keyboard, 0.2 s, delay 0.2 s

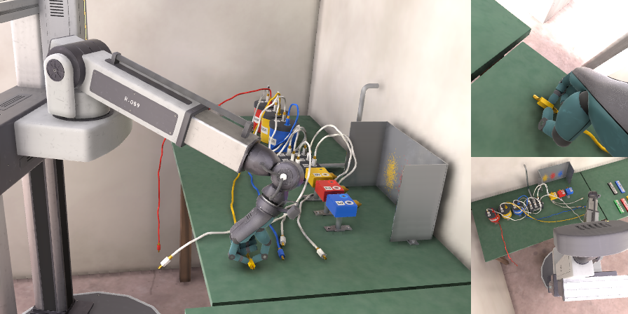R 74 709 1067, 16 99 -6, -97 14 -19, 0, tips 18 36 104, 19 57 103, 6 33 80, -8 30 72, -16 31 63. Base. Camera 1518, 2 38 93, 100 -5 0

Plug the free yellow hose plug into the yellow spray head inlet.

> r8 thumb 1 1 -1 middle -1 0 -2 ring 0 -1 -2 little 0 0 -1
